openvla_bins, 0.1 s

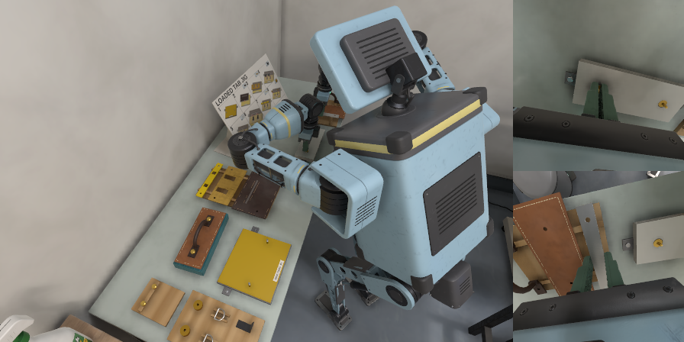R 299 -273 1330, 5 67 74, -34 71 -62, 21. L 205 -97 1208, 4 67 74, 36 -70 62, 4. Base. Camera 877, -4 -67 -74

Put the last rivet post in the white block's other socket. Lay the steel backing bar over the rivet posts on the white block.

128 128 128 128 128 128 1 128 128 129 128 128 128 0 128 128 128
